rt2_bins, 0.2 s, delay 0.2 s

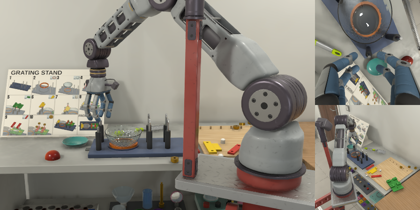R 467 633 958, 0 0 -100, -100 9 0, 44, tips 19 -30 147, 18 30 147, -18 29 147, -18 -29 147. Base. Camera -582 -46 1281, 90 38 -22, 39 -92 0

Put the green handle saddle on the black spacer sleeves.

0 142 93 134 128 129 109 96 128 122 128 128 134 128 128 134 128 128 123 128 128 128 128
